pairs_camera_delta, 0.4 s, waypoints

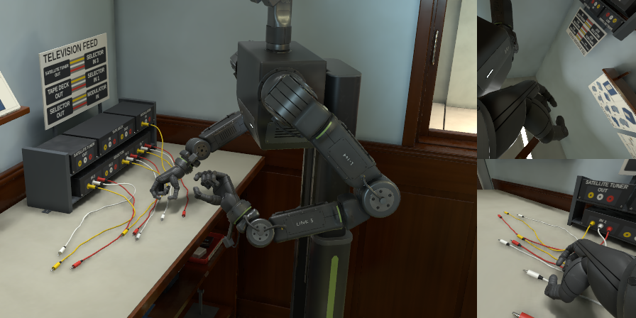R -235 133 2010, -4 98 -21, -100 -4 1, 10, tips 15 23 90, 14 56 92, 6 36 62, -8 33 55, -18 33 50. L -108 56 1524, -88 -33 -35, 0 73 -69, 11, tips 14 -23 91, 14 -56 92, 6 -37 63, -8 -34 56, -18 -33 50. Base. Camera 892, 3 -93 -36

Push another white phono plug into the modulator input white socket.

R: position x=-1 y=+19 z=-16 rotation rx=-0.1 ry=+0.5 rz=+0.2 thumb thumb_x=+0 thumb_y=+0 thumb_z=+0 index index_x=+0 index_y=+1 index_z=+0 middle middle_x=+0 middle_y=+0 middle_z=+0 ring ring_x=+0 ring_y=+0 ring_z=+0 little little_x=+0 little_y=+0 little_z=+0 | L: position x=+0 y=+0 z=+0 rotation rx=+0.1 ry=+0.0 rz=+0.1 thumb thumb_x=+0 thumb_y=+1 thumb_z=+0 index index_x=+0 index_y=+0 index_z=+0 middle middle_x=+0 middle_y=+0 middle_z=+0 ring ring_x=+0 ring_y=+0 ring_z=-1 little little_x=+1 little_y=+0 little_z=-1 | base forward=+0 left=+0 turn_left=+0.0
